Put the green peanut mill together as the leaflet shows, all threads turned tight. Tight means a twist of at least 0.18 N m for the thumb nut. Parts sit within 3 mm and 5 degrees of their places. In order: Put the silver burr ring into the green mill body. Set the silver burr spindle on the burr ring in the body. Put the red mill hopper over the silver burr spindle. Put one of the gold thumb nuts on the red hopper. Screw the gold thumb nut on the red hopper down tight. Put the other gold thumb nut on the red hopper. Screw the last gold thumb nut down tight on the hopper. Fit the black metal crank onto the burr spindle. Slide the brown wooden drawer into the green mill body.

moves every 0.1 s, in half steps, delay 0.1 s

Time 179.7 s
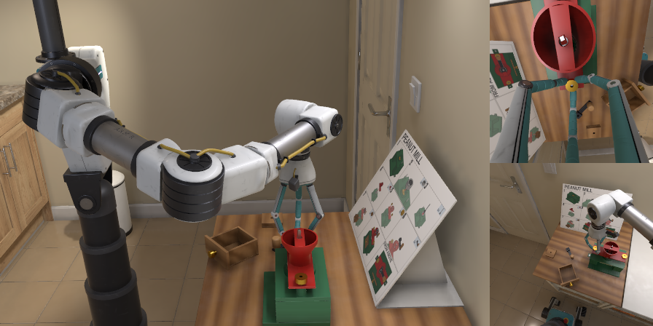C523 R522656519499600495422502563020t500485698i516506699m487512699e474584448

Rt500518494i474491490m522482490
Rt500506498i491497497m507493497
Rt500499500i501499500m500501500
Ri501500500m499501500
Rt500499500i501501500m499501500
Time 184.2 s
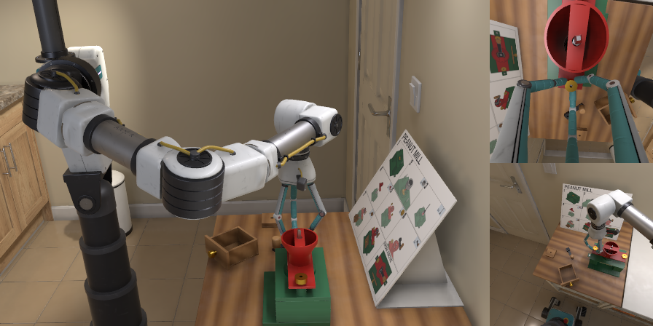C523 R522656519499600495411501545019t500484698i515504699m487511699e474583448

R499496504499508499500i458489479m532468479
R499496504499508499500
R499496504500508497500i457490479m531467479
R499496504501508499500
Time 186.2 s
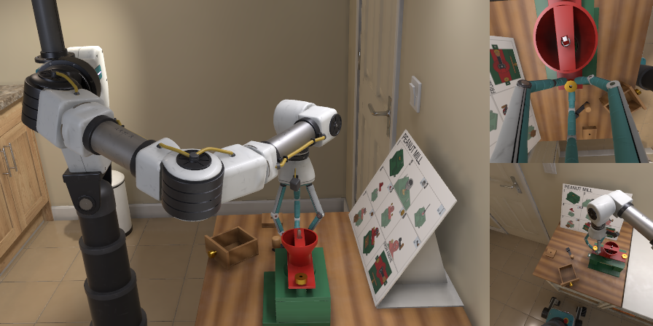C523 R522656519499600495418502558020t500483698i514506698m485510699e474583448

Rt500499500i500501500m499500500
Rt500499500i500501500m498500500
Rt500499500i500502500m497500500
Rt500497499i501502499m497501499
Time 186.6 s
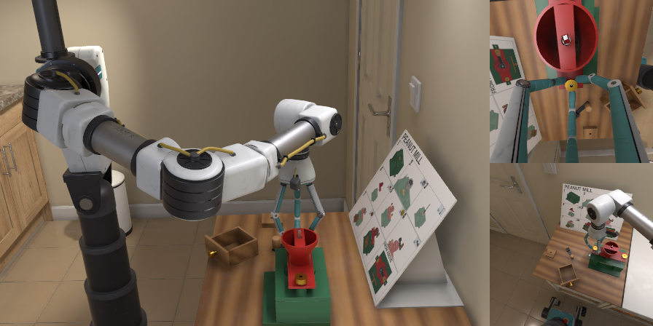C523 R522656519500600495419503558025t500481698i517506699m484511699e474583449

Ri500502499m498501500
Rt500499500i500502499
Rt500502500i499501500
R497494500t500502500
R497478503497494500500i500499500
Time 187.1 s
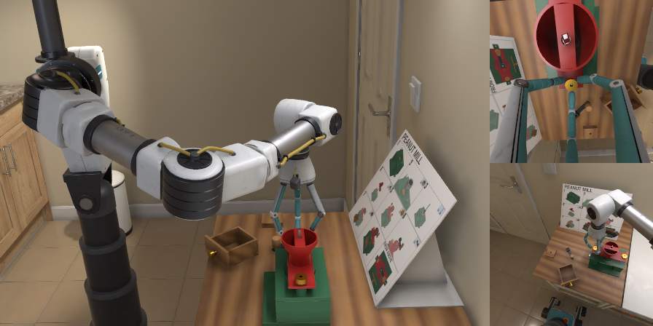C523 R522656519500600495419503558029t500480698i518509698m481512699e474583449

R497454506494488500500i500499500
R498430511493488502500t500498501i503502500m499500500
R498416514t500497501m498500500
R498420514t500497501i502503501
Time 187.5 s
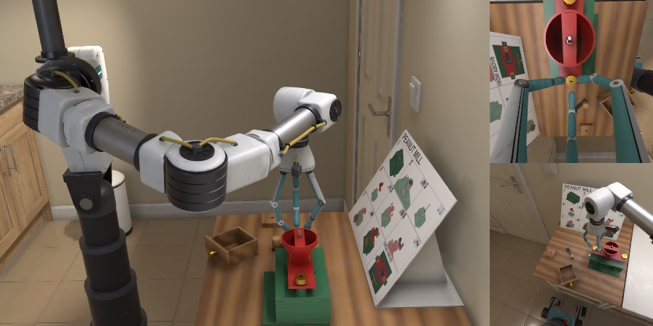C523 R522648520500600492416504553031t500479698i519510699m481512699e476580450

R498434511t500498501i501502501
R498460509
hold
Rt500499500
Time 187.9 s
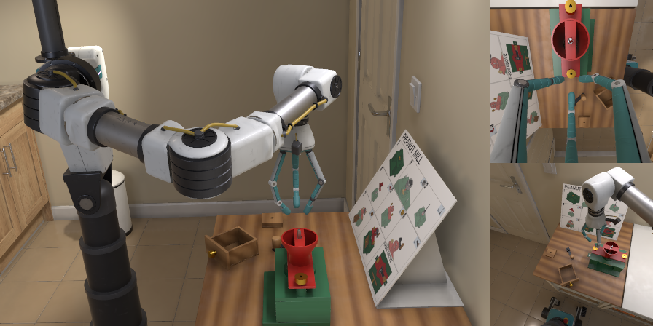C523 R522637522499600492415504553035t500476699i521512699m479512699e478575452

hold
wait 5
R493500505500492497500t500502499i497498499m502498499
R490502508500482497500t500507498i491495497m508495497
R486508512501470496500t500502500i497498500m502498500
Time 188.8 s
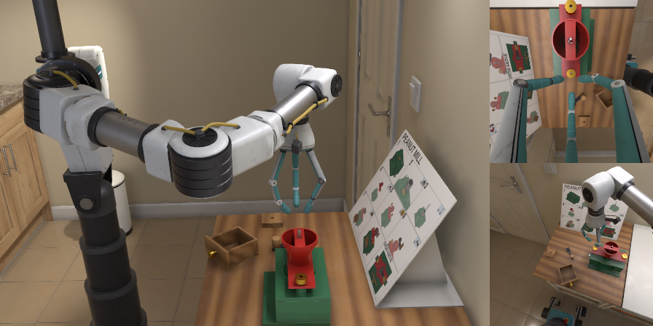C523 R522637522500600492415504552034t500476699i520512699m480512699e478575452

R482510516501462493500t500505499i493496498m507496498
R481514518502458491500t500497502i505503502m495503502
R481514518501456490500m495503502
R481514518501456493500t500496501
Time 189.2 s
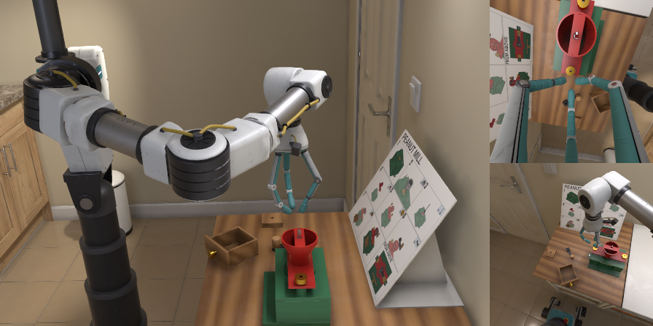C523 R520639524505600493406507533022t500481698i514508698m485508697e477576450

R481514518500456492500
R480514519500456492500
R478514518500456492500
R478514518500456492500
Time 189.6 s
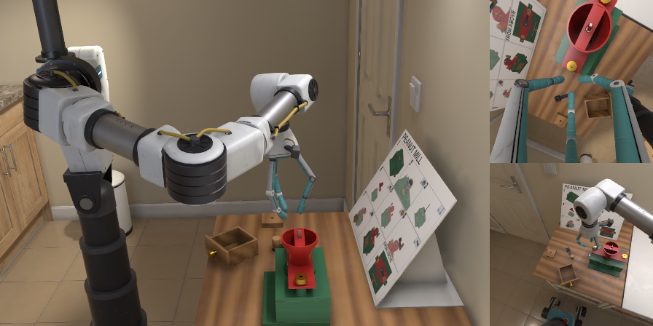C523 R518642527512599495401512507033t500477699i520511700m480512700e476577449

R480514517500456492500
R481514518500456492500
R481514518498456490500e488498484
R481514518498456490500
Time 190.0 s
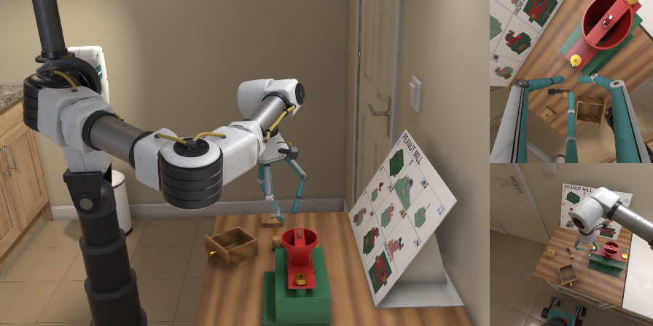C523 R515645530518598499404517480033t500477699i520511700m480512700e474578447

R481514518497456489500
R480514517495456490500
R480514517497458489500
R480514517495458488500
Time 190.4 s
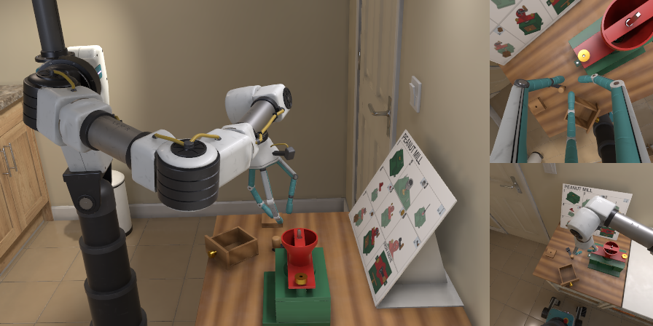C523 R512648533524597503416523451033t500477699i520511700m480512700e472578445

R480516519494458486500
R480516519492458488500
R480516519492458488500
R481514518491458486500
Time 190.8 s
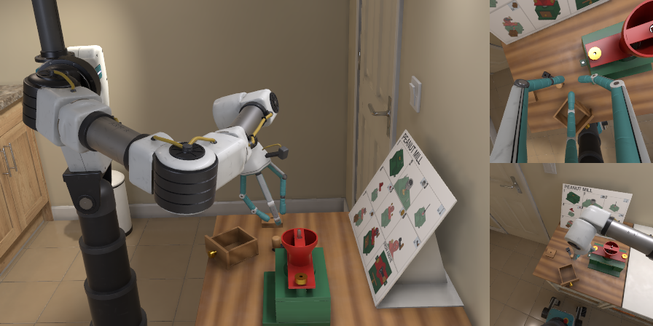C523 R509651536530595506431526433033t500477699i520511700m480512700e472579445

R480514517491458486500
R481514518489458485500
R481516518488458486500
R481516518489458485500e499494499
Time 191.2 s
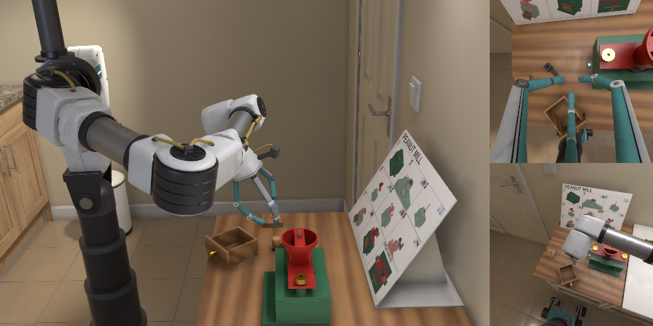C523 R507654539536593509453527416033t500477699i520511700m480512700e472579445

R478516518489460485500e499496499
R480514517489460485500
R481514518488460484500
R481516518486460485500
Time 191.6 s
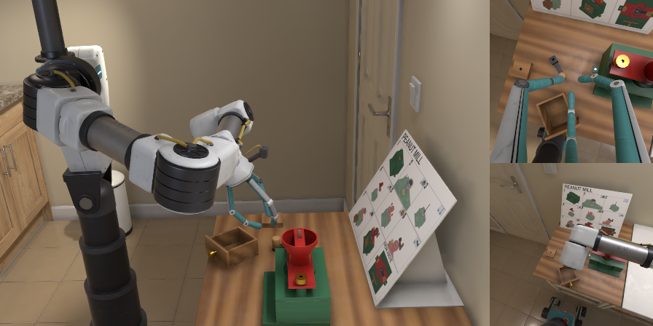C523 R504657542542590513478524405033t500477699i520511700m480512700e472579445

R481514518486460485500
R481514518486460485500
R481514515489462485500
R485512514491470486500
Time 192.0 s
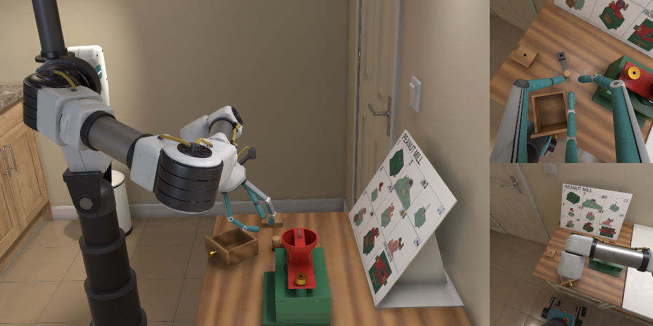C523 R501660545546587517505516401033t500477699i520511700m480512700e473580446

R488508511492478490500
hold
R496500504499494499500
hold
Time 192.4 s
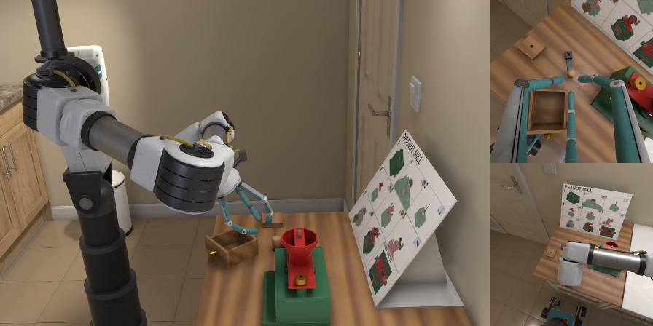C523 R500661547549585520521511403033t500477699i520511700m480512700e473580447

hold
hold
hold
hold
R499474501497500503500
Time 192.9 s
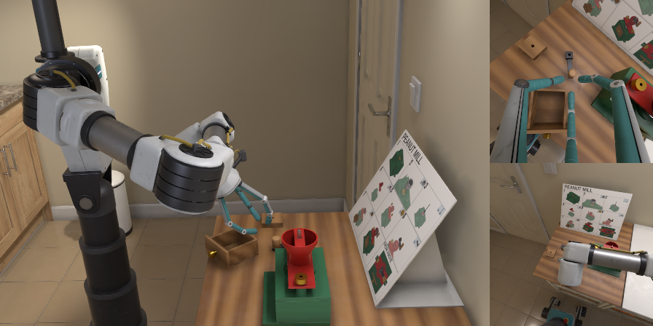C523 R499661547549585521522511403033t500477699i520511700m480512700e473580446

R500448503495500509500e508458500
R502412504494500516500e511434502
R507388507491500522500
R523380513489500527500
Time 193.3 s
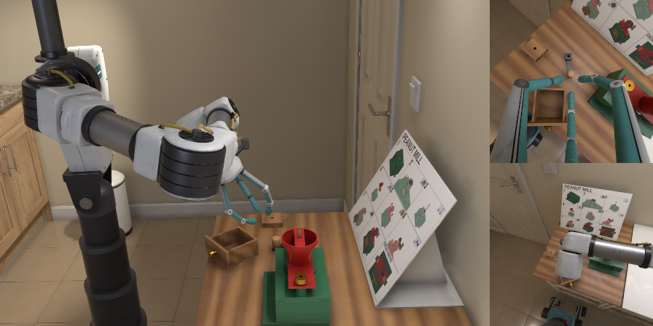C523 R500652547544588518521510403033t500477699i520511700m480512700e475574447

R542394519486500530500
R557456527486500533500
R560528529488500535500
R542590522487500532500
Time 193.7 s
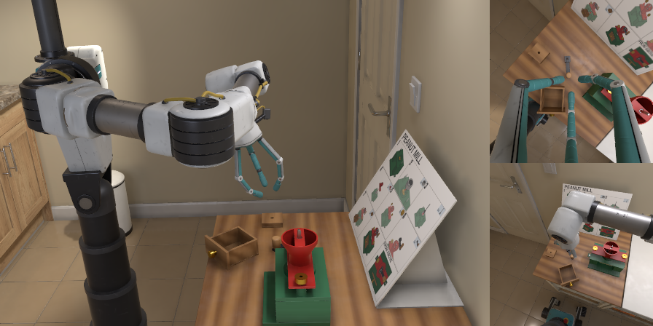C523 R506638550526596511519506402033t500477699i520511700m480512700e480563453

R523618513489500527500
R509628505490500523500
R501628501490500523500
R500616503493500520500e507554534
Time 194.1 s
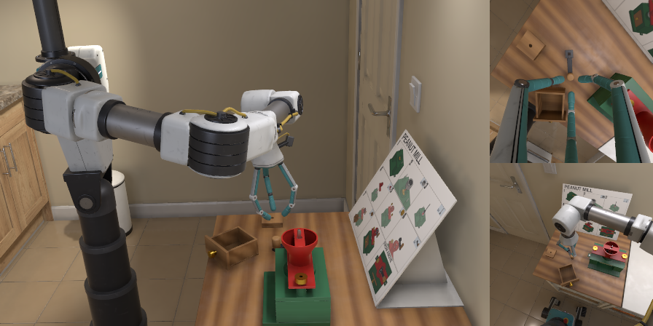C523 R510659551508600504519502402033t500477699i520511700m480512700e484572462

R500600503495500514500e504546528
R500578503
R496558502499500501500
R496532502
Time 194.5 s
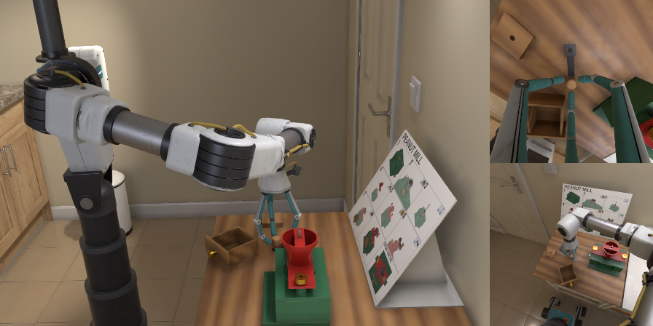C523 R510677551499600500518501402033t500477699i520511700m480512700e486581468

hold
hold
hold
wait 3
Rt500505500i495497500m505497500
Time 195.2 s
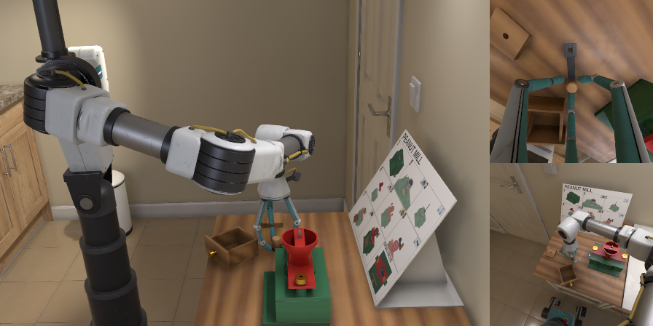C523 R509680551500600500518500402033t500477699i520511700m480512700e485584469

R499498501
Rt500505500i495497500m505497500
Rt500505500i495497500m505497500
Rt500505500i495497500m505497500
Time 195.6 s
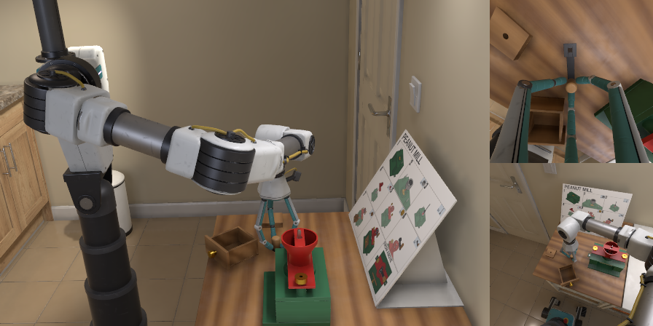C523 R510680551500600500518500402021t500482699i515508700m485508700e485584469

Rt500499500i499500500m501500500
Rt500509497i488493495m512493495
Rt500519493i476486489m523487490
Rt500526490i468482484m531482485
Rt500524490i469482484
R499484501i469481484m530482485
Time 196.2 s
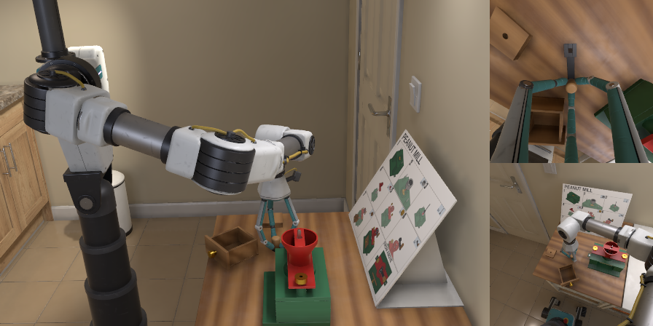C523 R510680551500600500518500402016t500486699i513508700m488507699e485584469

R499462501500498500500t500516494i477485489m522487490
R500432503500492500500t500515495i478486490
R497404503500482500500m521488491
R497386503500474500500t500518494i474484488m524486489
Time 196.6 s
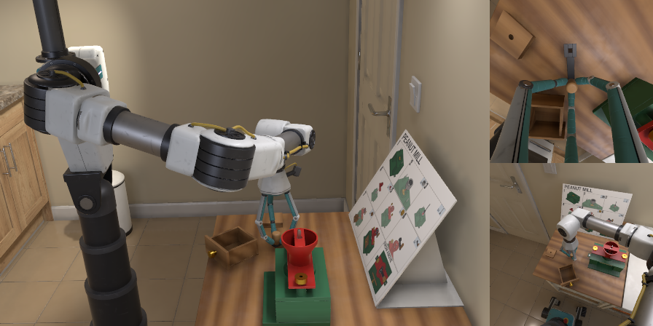C523 R510674551500600500520500402016t500485698i513508700m488507699e486581468

R497376503500468500500t500521492i471483486m527485487
R500374494500464500500t500523491i469481484m530483485
R503378481500462500500
R508392456500460500500
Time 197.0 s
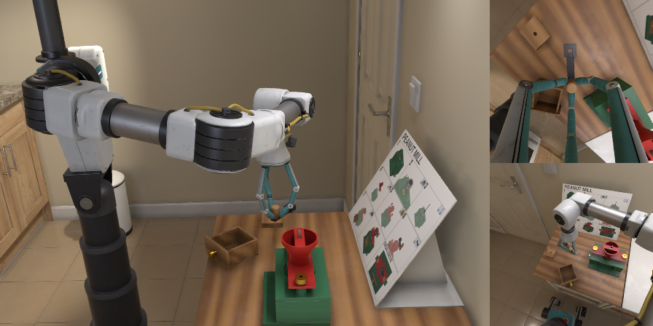C523 R510654551500600500537501407016t500485698i513507700m488507699e486571466

R515416427500460500500
R520440403500460500500
R523458388500462500500
R525466383500464500500
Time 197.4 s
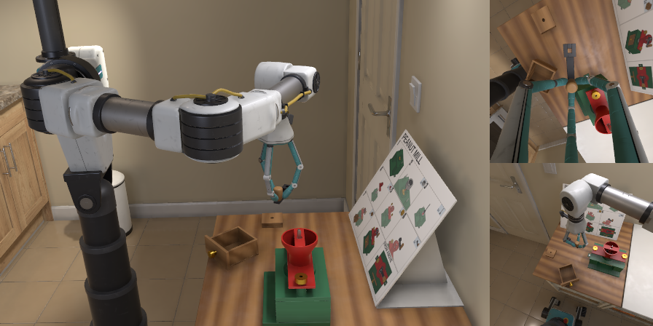C523 R512638540500600501559501419016t500485698i513507700m488507699e482563456

R525472383500466500500e444484422
R525472383499466501500
R525472383499464499500
R524472384499464499500
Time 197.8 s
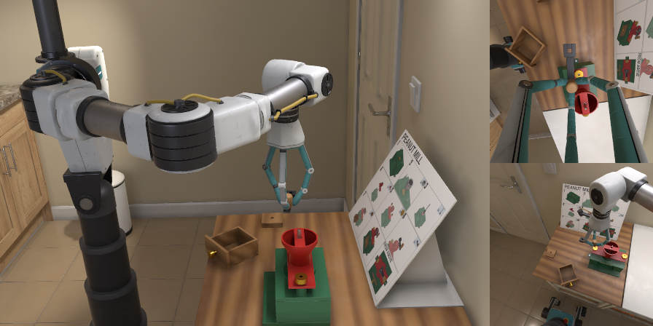C523 R517633518500600501575501434016t500485698i513507700m488507699e472560442

R524472384499464499500
R524472384500464500500
R525472385500466500500
R520484403500470500500
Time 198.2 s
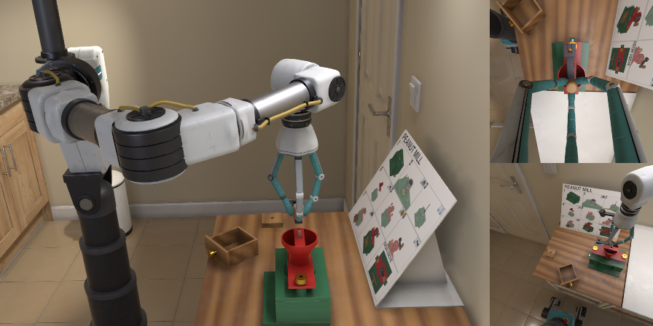C523 R522628497500600501588500452016t500485698i513507700m488507699e461559432

R514504434499480499500
R505516467497488500500
R501512490
hold
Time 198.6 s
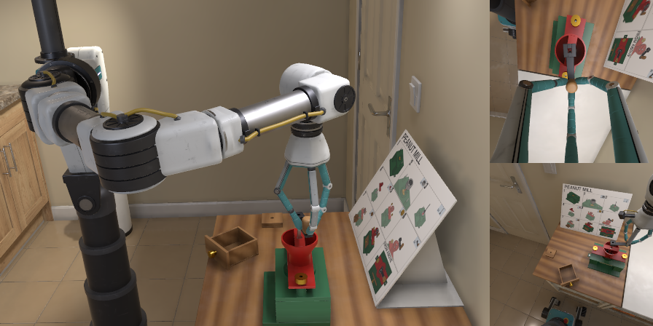C523 R525628483500600501594501465016t500485698i513507700m488507699e456560427

R497498503
Ri468481484m529483486
hold
hold
hold
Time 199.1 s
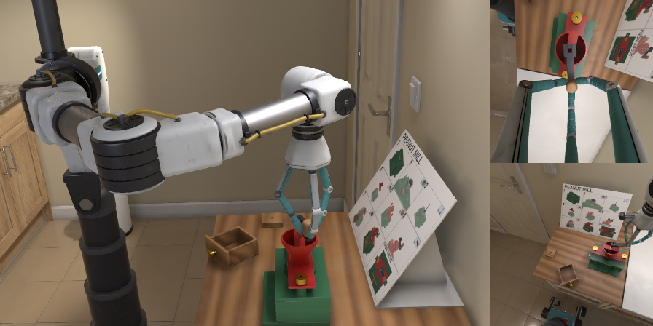C523 R525629482500600500594500466016t500485698i513507700m488507699e456560427

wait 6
R499502501504500498500
R499510501507500498500
R497514500507502498500
R497516500507502498500
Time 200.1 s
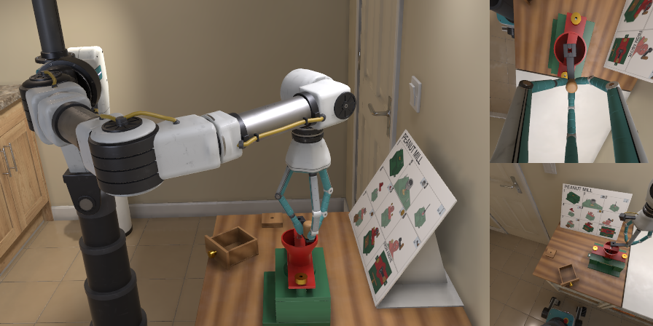C523 R526631482500600502594501466016t500485698i513507700m488507699e455561427

R496514502
R497512503e494498495
R497510503e494500497
R497510503t501522492i467481483e499500499
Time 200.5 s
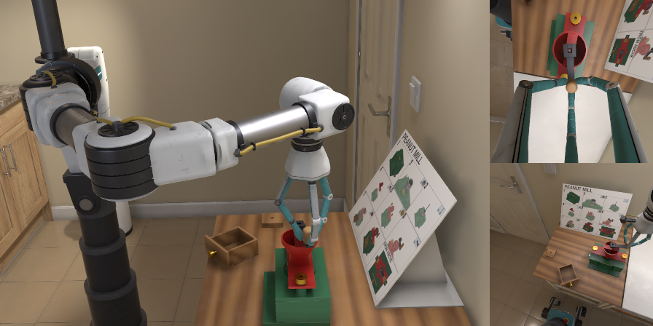C523 R525634482501600505594501465016t500485698i513507700m488507699e454562426

R497510503e500504500
R497512503e500506500
R497506503
hold
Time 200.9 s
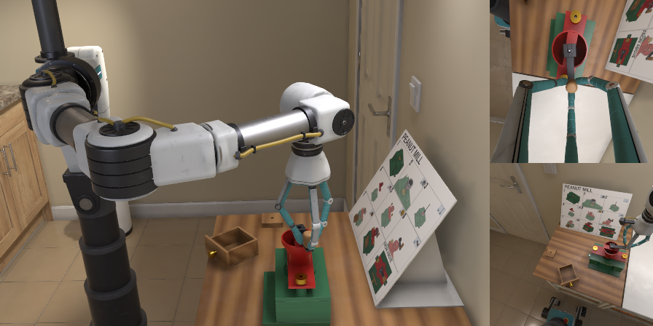C523 R525636482501600505594501465016t500485698i513507700m488507699e454562426

hold
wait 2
R497502503
R497508503
R496512502500502500500
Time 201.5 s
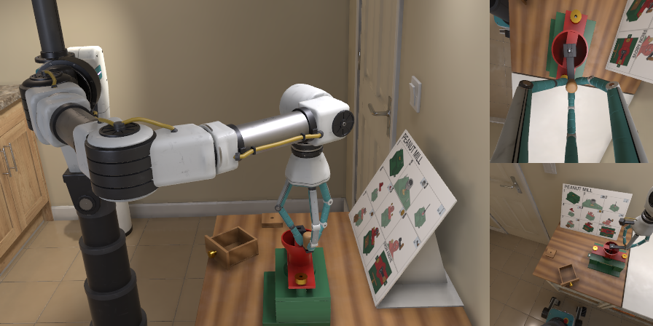C523 R525637482501600505594501465016t500485698i513507700m488507699e454562426

R496510502500506500500
R490504502500512500500
R485500502500522500500
R479498503500530500500
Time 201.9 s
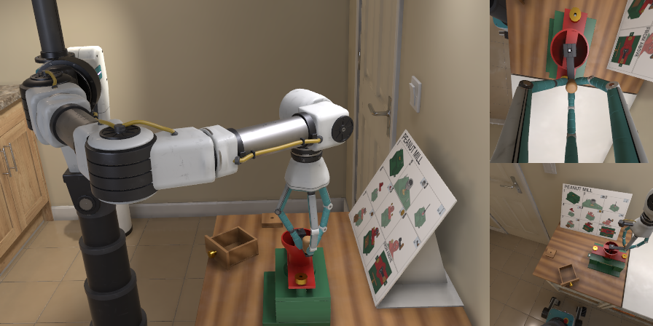C523 R525639482501600505593501462016t500485698i513507699m488507699e453563426

R477498501500534500500
R477498501500532500500
R482498502500526500500
R490498502500512500500
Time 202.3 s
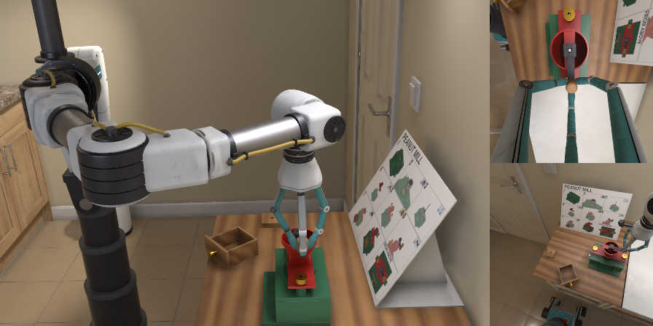C523 R522639482502600504584501445016t500485698i513507699m488507699e451563424

R499498501500498500500
R501498501
R501498501500494500500
hold
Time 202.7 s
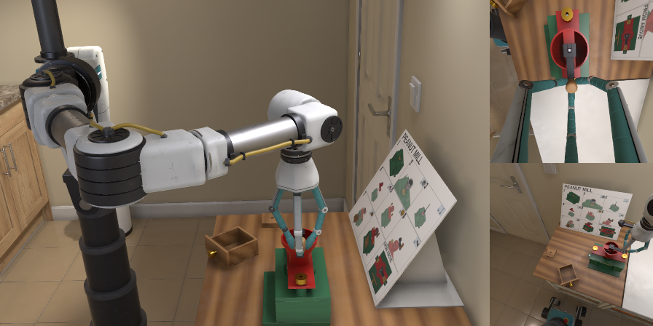C523 R521639482502600505582501443016t500485698i513507699m488507699e450563424

hold
hold
R497498503t500511497i483490493m515491494
Rt500499500i500500501m500500501
Ri501500500m499500500
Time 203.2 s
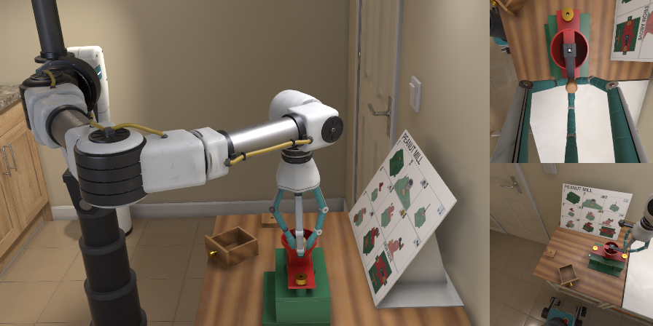C523 R521639482502600505583501444016t500485699i513507700m488507699e450563424

Rt500499500i501501500m499501500
Rt500499500i501501499m499501499
Rt500498500i502501500m498501500
Rt500492500i506504500m493504500
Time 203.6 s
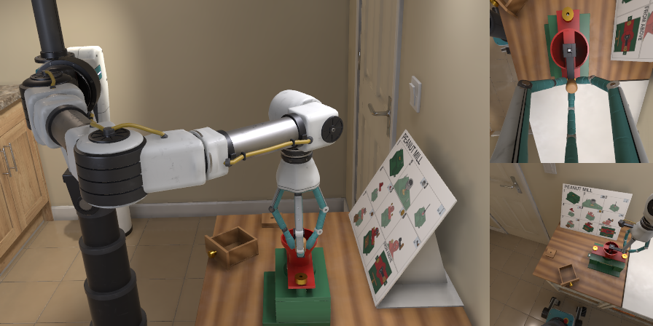C523 R521639482502600505582501443021t500483699i515509700m486508700e450563424

Rt500493500i506503500
Rt500497501
hold
hold
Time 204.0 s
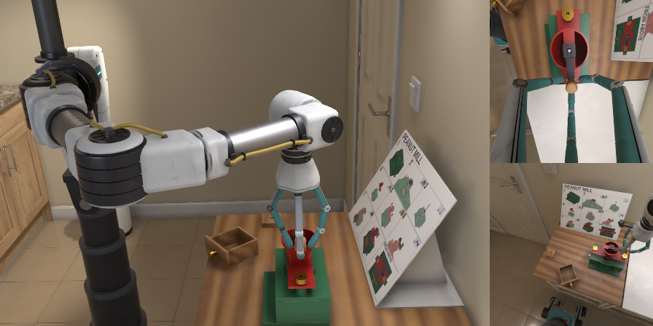C523 R521639482502600505582501443036t500476700i521512700m479512700e450563424

hold
R497490503t500499500
R497476503
R499460501
R499446501
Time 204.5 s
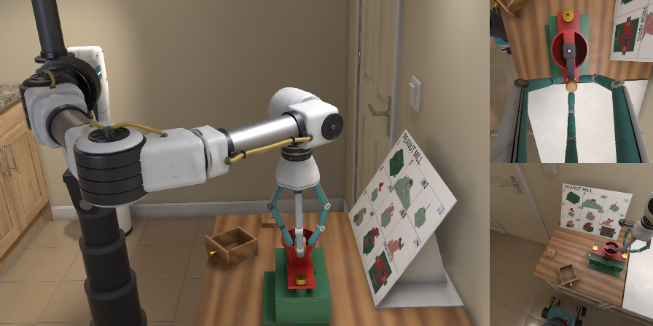C523 R521637482502600505582501443036t500475700i521512700m479512700e450563424

R499444501
R497452503
R497466503
R497482503
